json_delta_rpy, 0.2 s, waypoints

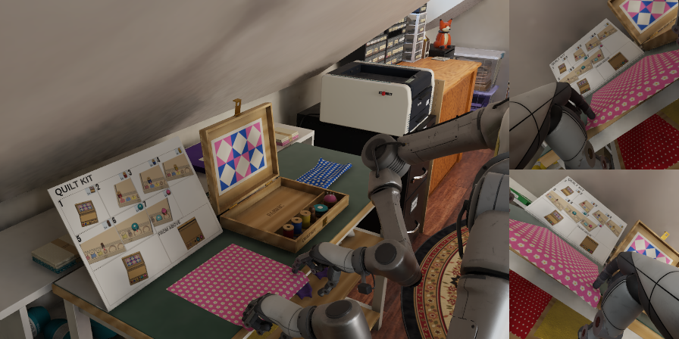R 491 26 -5, 50 0 -86, 86 0 50, 44, tips 11 7 134, 17 89 136, 7 47 80, -11 43 71. L 490 244 -5, 50 0 -86, -86 1 -50, 45, tips 11 -7 134, 17 -89 136, 7 -47 80, -11 -43 71. Base. Camera 30 950 738, 51 -76 -40, -83 -56 0

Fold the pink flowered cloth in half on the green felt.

{"right": {"position": {"x": -0.1, "y": -0.6, "z": 3.2}, "rotation": {"roll": -0.1, "pitch": 0.4, "yaw": -0.1}, "grip": 0.40, "thumb": {"thumb_x": 0.2, "thumb_y": -0.1, "thumb_z": 0.0}, "index": {"index_x": 0.4, "index_y": -6.1, "index_z": 0.0}, "middle": {"middle_x": 0.0, "middle_y": 0.0, "middle_z": 0.1}, "ring": {"ring_x": 0.0, "ring_y": 0.0, "ring_z": 0.1}}, "left": {"position": {"x": 0.3, "y": -0.4, "z": 3.5}, "rotation": {"roll": 0.0, "pitch": 0.3, "yaw": 0.0}, "grip": 0.40, "thumb": {"thumb_x": 0.0, "thumb_y": 0.5, "thumb_z": -0.4}, "index": {"index_x": 1.0, "index_y": 6.0, "index_z": 0.0}, "middle": {"middle_x": 0.0, "middle_y": 0.0, "middle_z": 0.1}, "ring": {"ring_x": -0.2, "ring_y": 0.5, "ring_z": -0.5}}, "base": {"forward": -0.1, "left": 0.1, "turn_left": 0.0}}
